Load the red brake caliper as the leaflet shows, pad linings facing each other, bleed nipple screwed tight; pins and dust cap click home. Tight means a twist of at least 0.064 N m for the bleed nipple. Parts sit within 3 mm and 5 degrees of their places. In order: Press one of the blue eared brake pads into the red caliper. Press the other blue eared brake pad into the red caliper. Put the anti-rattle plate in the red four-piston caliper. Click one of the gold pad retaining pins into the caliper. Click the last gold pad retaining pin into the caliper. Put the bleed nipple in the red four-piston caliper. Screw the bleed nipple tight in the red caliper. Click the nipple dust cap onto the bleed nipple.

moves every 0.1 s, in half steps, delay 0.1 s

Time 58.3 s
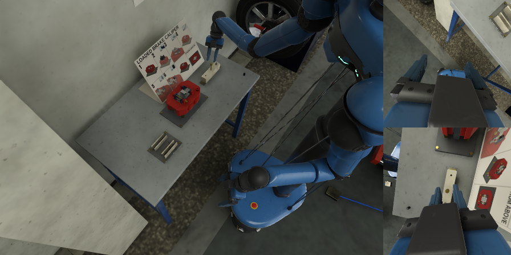C561 R523789517485587453404499529030e574725477 L525772320452588501501500600094e631733334

hold
hold
hold
hold
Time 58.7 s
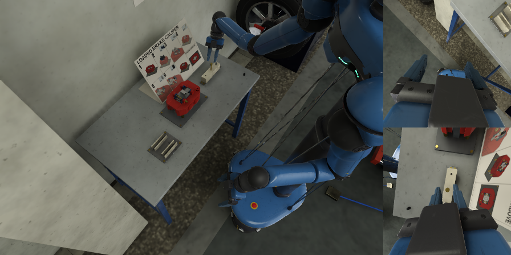C561 R523790517485587452405500530030e573724479 L525772320452588501501500600094e631733334

hold
hold
hold
R502518499500500500494
R502534499
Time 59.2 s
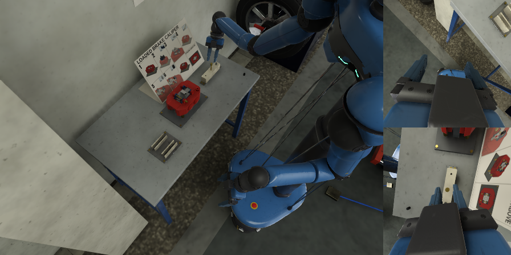C561 R523790517485587452405500530030e573724479 L525772320452588501501500600094e631733334

R503532501
R501522502
R500512500
hold
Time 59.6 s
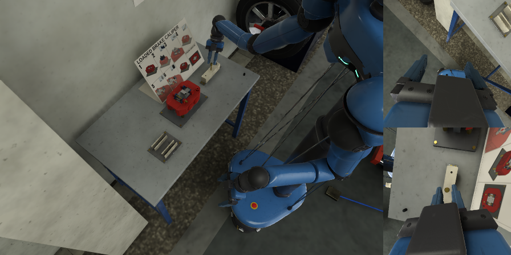C561 R523796518485586452405500530024e572723480 L525772320452588501501500600094e631733334

hold
R502498499500500500476
hold
R500500500
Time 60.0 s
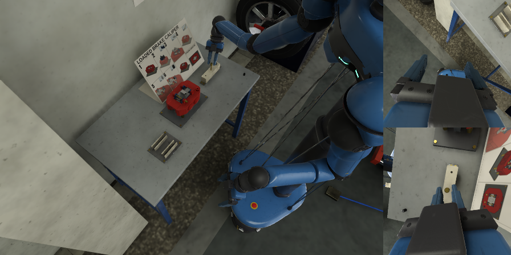C561 R523797517485586452405500530023e572723480 L525772320452588501501500600094e631733334

hold
hold
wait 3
R500478500
R500452500
